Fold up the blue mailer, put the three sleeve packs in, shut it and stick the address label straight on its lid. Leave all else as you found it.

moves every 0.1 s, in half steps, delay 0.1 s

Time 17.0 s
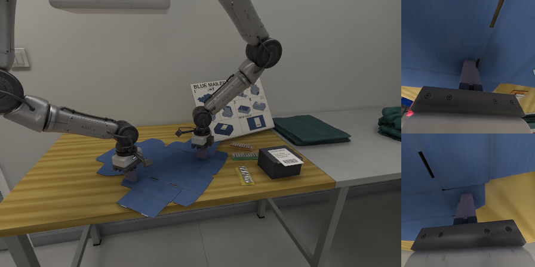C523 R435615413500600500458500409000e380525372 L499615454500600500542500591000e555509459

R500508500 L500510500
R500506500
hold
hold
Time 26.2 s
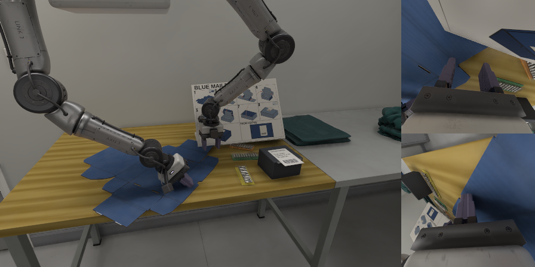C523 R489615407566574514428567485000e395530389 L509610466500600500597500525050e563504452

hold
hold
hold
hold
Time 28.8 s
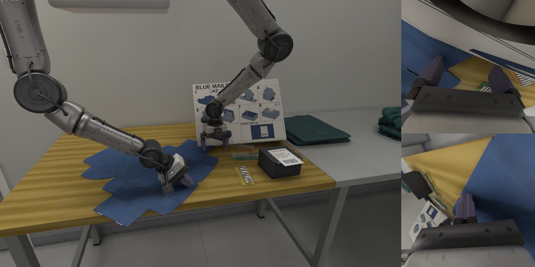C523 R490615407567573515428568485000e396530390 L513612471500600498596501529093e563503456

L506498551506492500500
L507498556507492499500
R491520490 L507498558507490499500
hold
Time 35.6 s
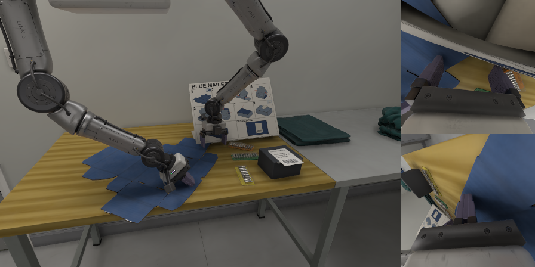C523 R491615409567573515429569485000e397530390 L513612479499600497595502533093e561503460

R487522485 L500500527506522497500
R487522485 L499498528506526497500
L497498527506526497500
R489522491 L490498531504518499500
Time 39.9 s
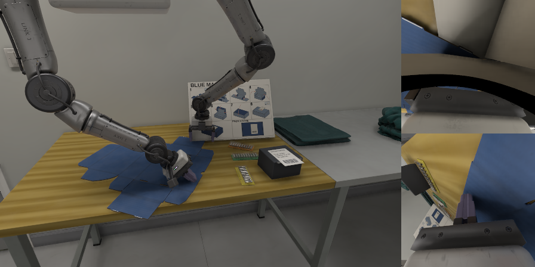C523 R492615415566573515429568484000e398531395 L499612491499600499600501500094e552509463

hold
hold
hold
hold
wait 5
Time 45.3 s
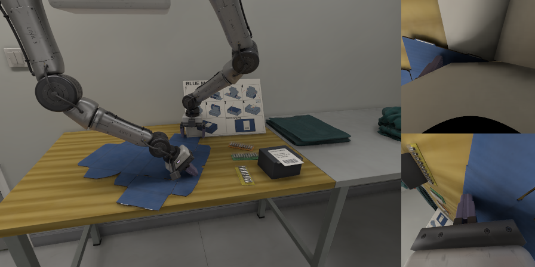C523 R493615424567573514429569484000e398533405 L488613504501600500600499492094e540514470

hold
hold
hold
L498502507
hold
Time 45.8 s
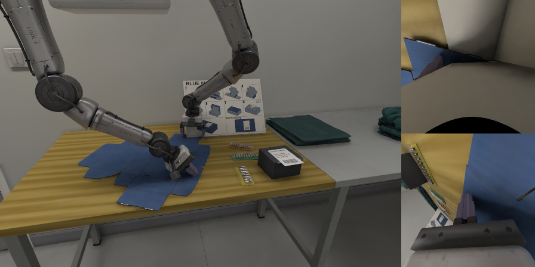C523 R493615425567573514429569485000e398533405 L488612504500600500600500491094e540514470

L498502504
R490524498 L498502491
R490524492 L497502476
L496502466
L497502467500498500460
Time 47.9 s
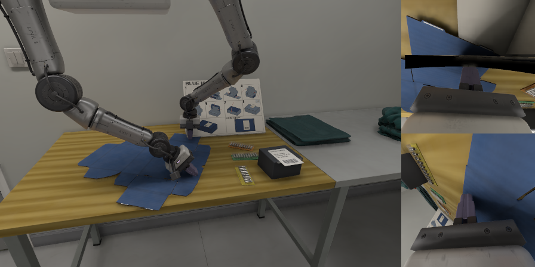C523 R493615425567573515429569485000e398533404 L485613499500600500600500499000e540515469

L498500513
L498502515
L498502521
L497502527
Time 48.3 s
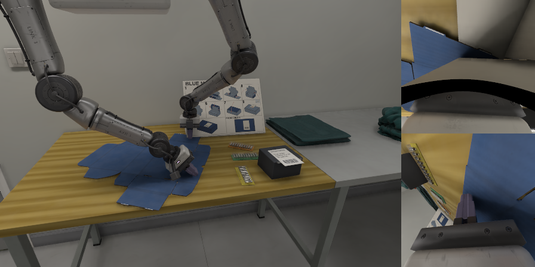C523 R493615425567573515429569485000e398533404 L485613501500600499600500500000e539515470

L497502530
L497502532
hold
hold
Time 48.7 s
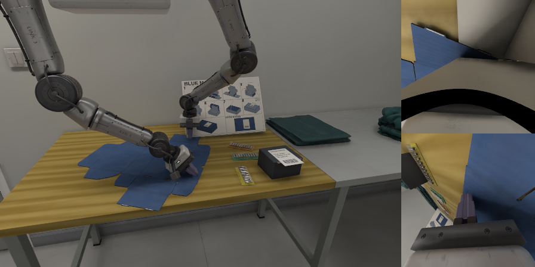C523 R493615425567573515429569485000e398533404 L485612501500600497600500500000e539514471

L497504530
R491524490 L497504532
hold
hold
L497504532
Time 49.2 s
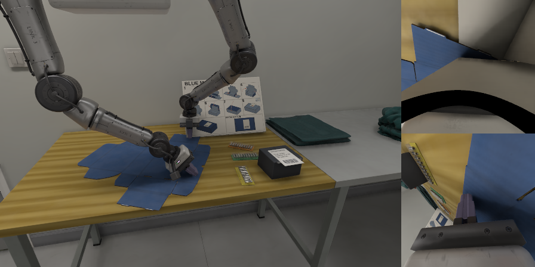C523 R493615425567573515429569485000e398533404 L484613502500600497600500500000e539514471

L497504532506504500500
hold
L497504532508504500500
L498504534508506500500
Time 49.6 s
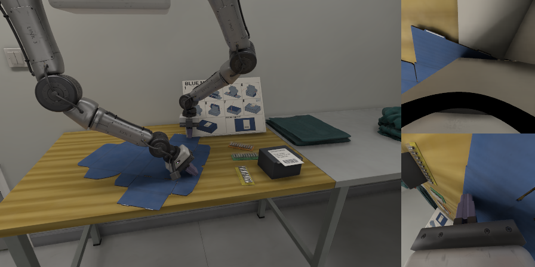C523 R493615425567573515429569485000e398533404 L484613502500600497600500498000e538514471

L498504534506506500500
L498502534506506500500
L498504534507506502500
L498504534507506502500
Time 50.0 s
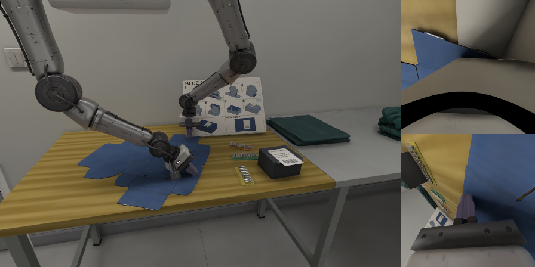C523 R493615425567573515429569485000e398533404 L484612502500600497600499494000e538515471

L498504534
L498504534507504499500
L498506534507506499500
L498504534507506502500
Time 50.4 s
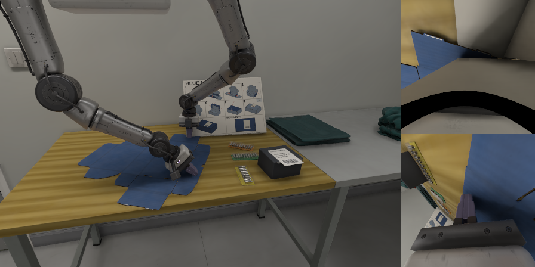C523 R493615425567573516429569485000e398533404 L484613503501600497600499491000e538515471

L500504535507506502500
L501504534506506500500
L498504534506506500500
L500504535
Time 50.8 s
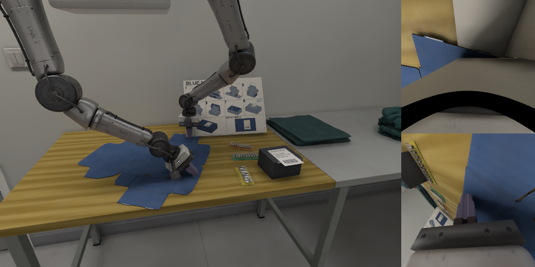C523 R493615425567573516429569486000e398533404 L484612503500600497599499487000e538515471

L501504534508504500500
L501504534508506500500e490506498
L503506533506506500500
L500506533506506500500
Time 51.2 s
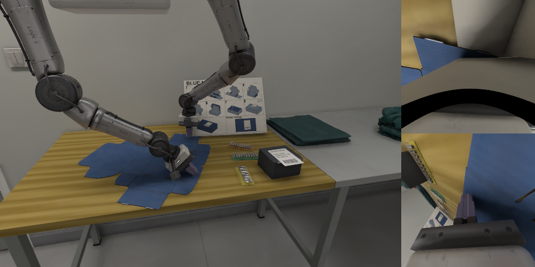C523 R493615426567573516429569486000e398532404 L484612504500600497599499484000e537515470

L501506534
hold
hold
hold
hold
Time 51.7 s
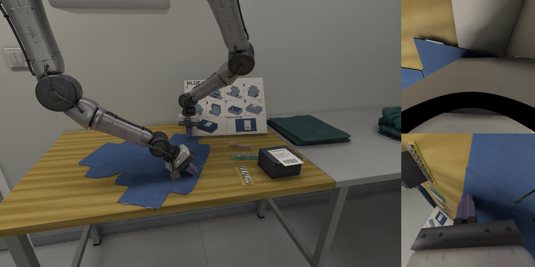C523 R493615426567573516429569486000e398532405 L484612504500600497598499482000e537516470

hold
hold
hold
hold
hold
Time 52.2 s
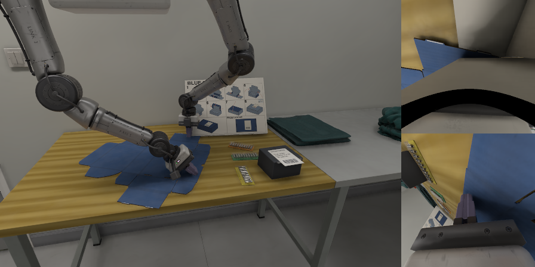C523 R493615426567573516429569486000e398532404 L483612505500600497598499482000e537516470

hold
hold
hold
hold
hold
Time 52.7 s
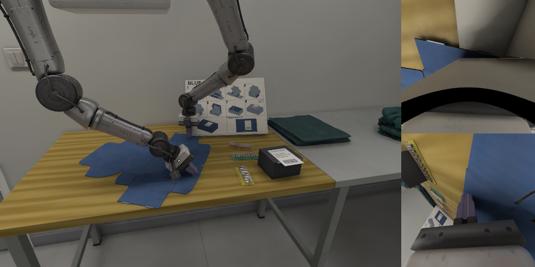C523 R493615426567573516429569486000e398532404 L483612505500600497598499482000e537516470

hold
hold
hold
hold
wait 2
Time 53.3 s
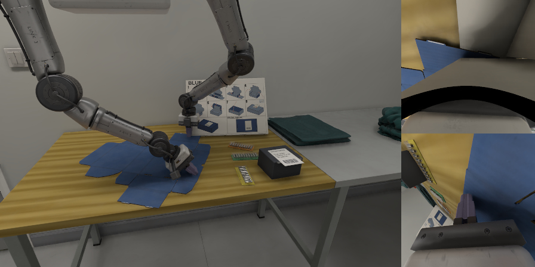C523 R493615426567573516429569486000e398532404 L483612505500600498598500482000e537516470

hold
hold
hold
hold
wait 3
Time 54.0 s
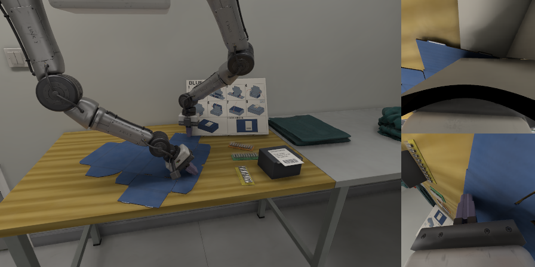C523 R493615426567573516429569486000e398532404 L483612506500600498598500482000e537516471

hold
hold
hold
hold
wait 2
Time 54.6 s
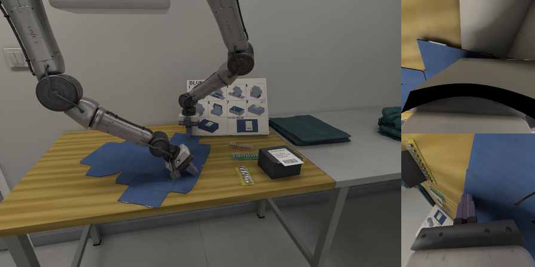C523 R493615426567573516429569486000e398532405 L483612506500600498598500482000e537516471

hold
hold
hold
hold
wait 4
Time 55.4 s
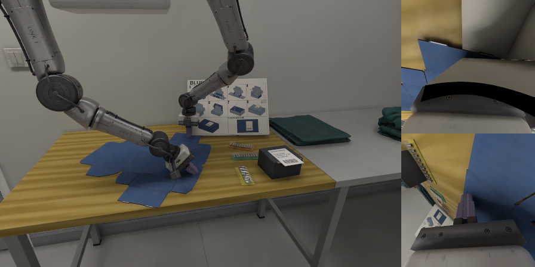C523 R493615426567572516429569486000e398532405 L483612506500600498598500482000e536516471

hold
hold
hold
R491530475 L505504517
R491534473 L505506520
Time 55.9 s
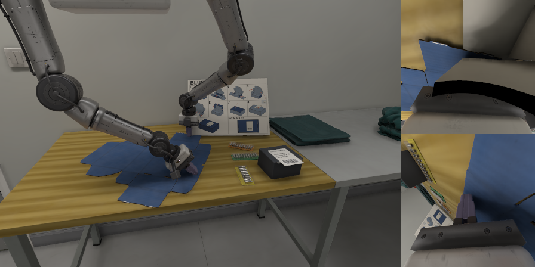C523 R493615426567572516429569486000e398532405 L483612506500600498598500482000e536516471

R493534471 L505506523
L506504527
L507504529
L508504530
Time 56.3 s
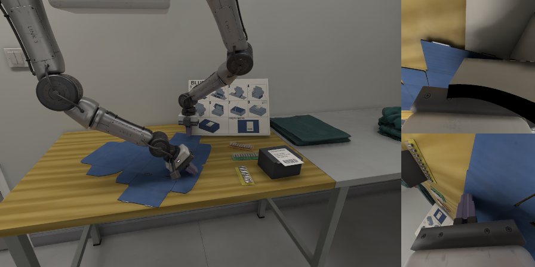C523 R493615426568572516429569486000e398532405 L483612507500600497598500482000e536516471

L508506530
hold
R501500501500500500505 L500498500500500500500
hold
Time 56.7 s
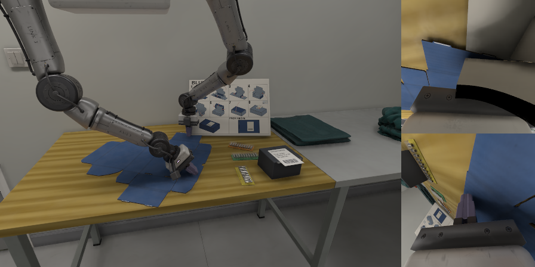C523 R493615426568572516429570486000e398532404 L483612507500600497598500482000e536516471

hold
L500502503
hold
hold
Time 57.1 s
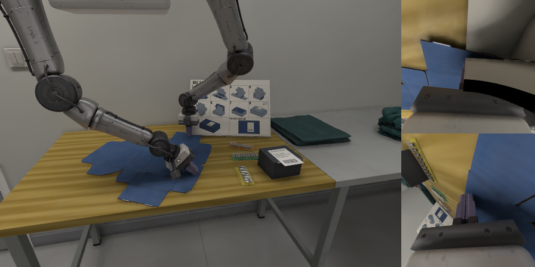C523 R493614426568572517430570486000e398533404 L483612507500600497598500482000e536516471

hold
hold
hold
hold
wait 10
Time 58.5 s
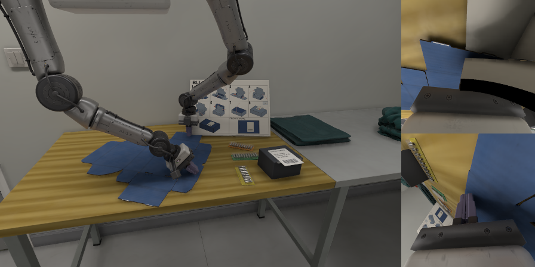C523 R494614427568571517430570486000e398532404 L483612507500600497598500482000e536516471

hold
hold
hold
hold
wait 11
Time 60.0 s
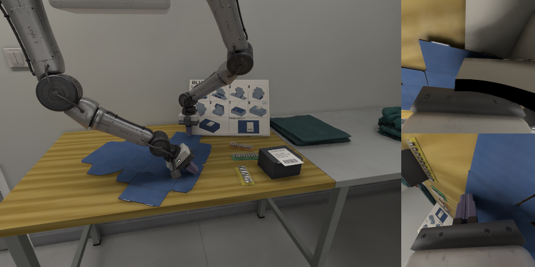C523 R494614427568571517430570486000e398532404 L483612507500600497598500482000e536516471

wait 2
L509500498506502503540
L516498497511504509540
L522498494512506511540
L519498494512506511540
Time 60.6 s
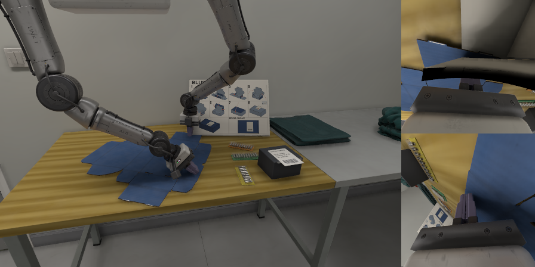C523 R494614427568571517430570486000e398532404 L485612507497600501598503481000e539515470

L519498494512504511540
L519498494512504511540
L511498498508504506540
L504498499503502500540
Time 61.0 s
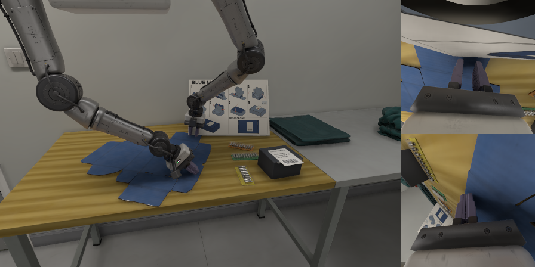C523 R494614427568571517430570486000e398532404 L489611506489599511597513478026e546513465

L500500500500500500540
L499502499500500500540
L500500500500500500535
hold
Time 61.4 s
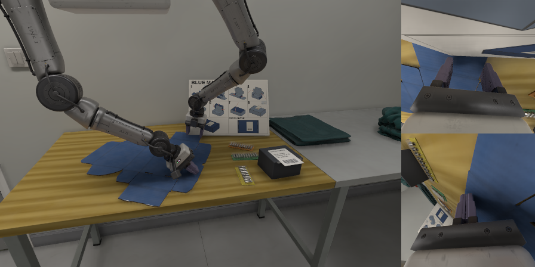C523 R494614427568571517430570486000e398532404 L490611506489599512596514477062e546513464

hold
hold
hold
hold
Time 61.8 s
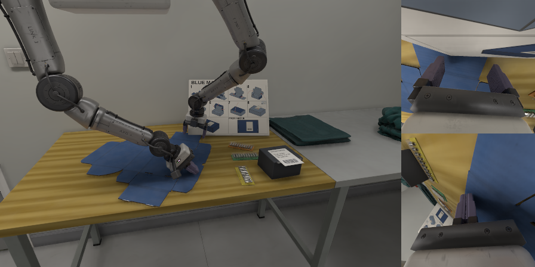C523 R494614427568571517430570486000e398532404 L490611506489599512596514477088e546513464

hold
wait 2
L498506504
L498512510499500501500
L499514511
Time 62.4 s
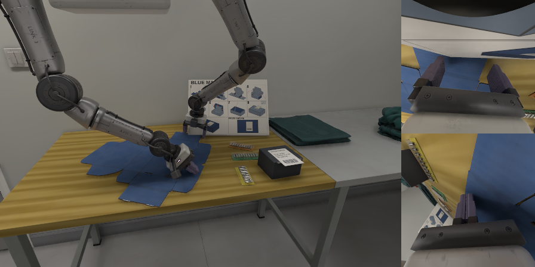C523 R494614427568571517430570486000e398532404 L489612506489599512596514477088e546513464

L499512511497500500500
L500508506
hold
hold
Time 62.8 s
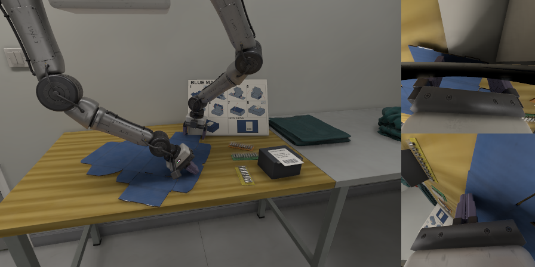C523 R494614427568571517430570486000e398532404 L489614508488599510596514477088e543514466

L500500500500500500460
L500500500500500500460
L500500500500500500460
hold
L500500500500500500460
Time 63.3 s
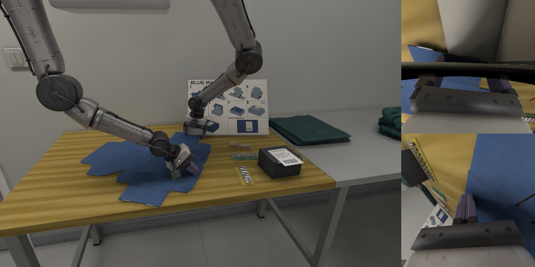C523 R494614427568571517430570486000e398532404 L489614508488599510596514477081e543514466

L501502499500500500460
L500500500500502500460
L497500500501502501460
L496500501500502503460
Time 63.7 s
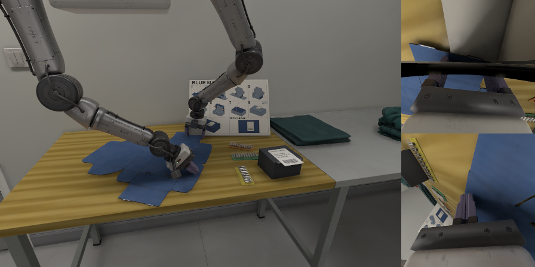C523 R494614427568571517430570486000e398532404 L490614508489599510597513478074e543514466

hold
hold
hold
hold
hold
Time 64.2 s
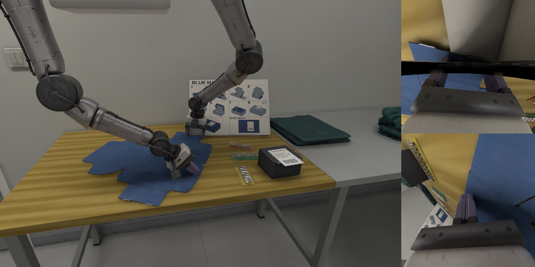C523 R494614427568571517430570486000e398532404 L490614508490599511597512479073e543514466

hold
hold
hold
hold
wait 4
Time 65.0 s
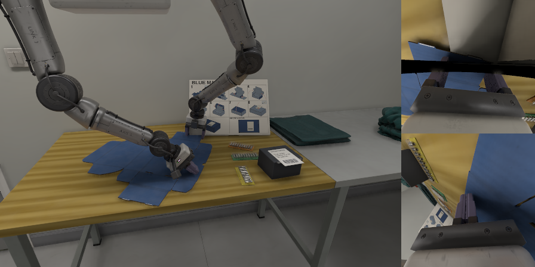C523 R494614427568571517430570486000e398532404 L490614508490599511597512479073e543514466

hold
hold
hold
hold
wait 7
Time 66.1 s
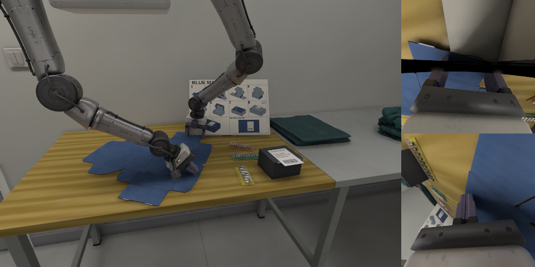C523 R494614427568571517430570487000e398532404 L490614508490599511597512479072e543514466

hold
hold
hold
hold
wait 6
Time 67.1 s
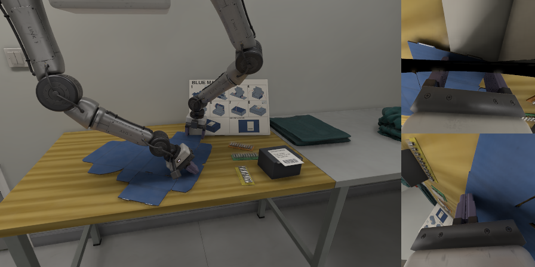C523 R494614427568571517430570486000e398532404 L490614508490599511597512479072e543514466

hold
hold
hold
hold
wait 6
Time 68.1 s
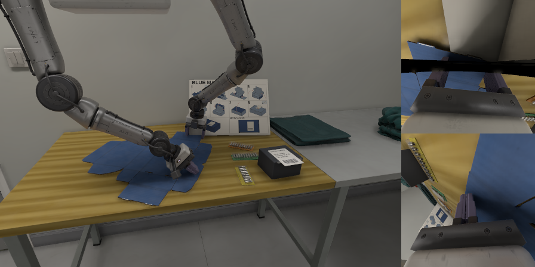C523 R494614427568571517430570486000e398532404 L490614508490599511597512479072e543514466

hold
hold
hold
hold
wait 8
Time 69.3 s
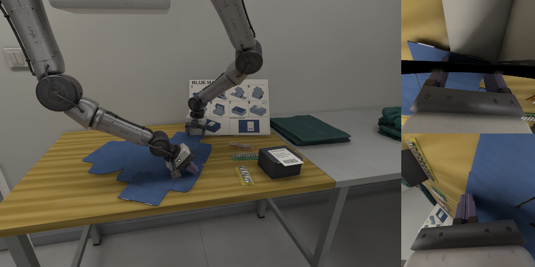C523 R494614427568571517430570486000e398532404 L490614508490599510597512479072e543514466

hold
hold
hold
hold
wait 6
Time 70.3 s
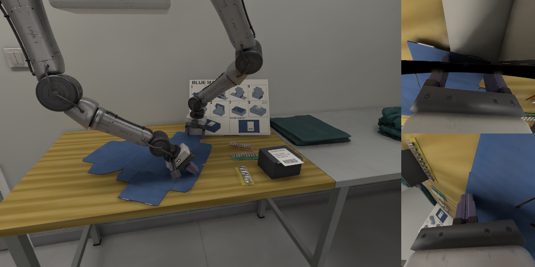C523 R494614427568571517430570486000e398532404 L490614508491599510597511479071e543514466

hold
hold
hold
hold
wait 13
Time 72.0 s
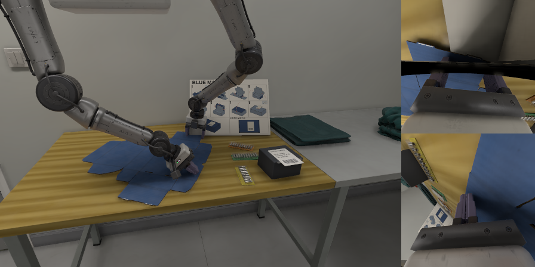C523 R494614427568571517430570486000e398532404 L490614508491599510597511479071e543514466

hold
hold
hold
hold
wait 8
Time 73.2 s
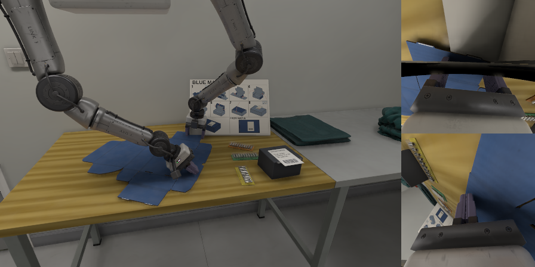C523 R494614427568571517430570486000e398532404 L490614508491599510597511479071e543514466

hold
hold
hold
hold
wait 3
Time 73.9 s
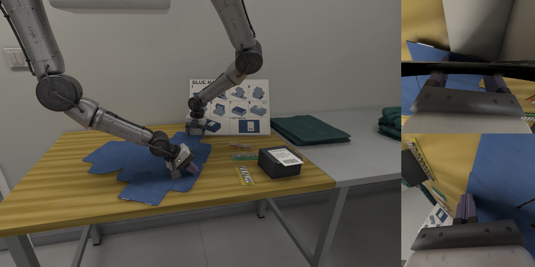C523 R494614427568571517430570486000e398532404 L490614508491599510597511479070e543514466

hold
hold
hold
hold
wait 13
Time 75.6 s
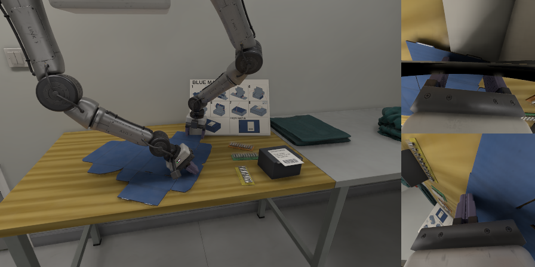C523 R494614427568571517430570486000e398532404 L490614508491599510597511479070e543514466

hold
hold
hold
hold
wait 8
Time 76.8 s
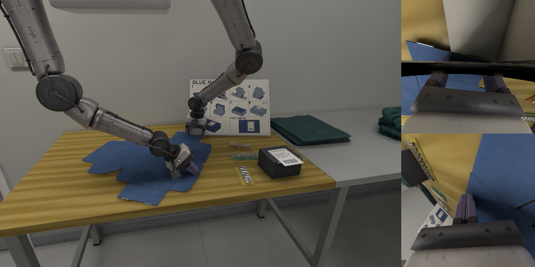C523 R494614427568571517430570486000e398532404 L490614508491599510597511479070e543514466

hold
hold
hold
hold
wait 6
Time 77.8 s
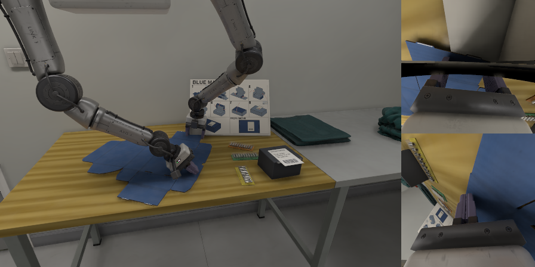C523 R494614427568571517430570486000e398532404 L490614508490599510597512479069e543514466

hold
hold
hold
hold
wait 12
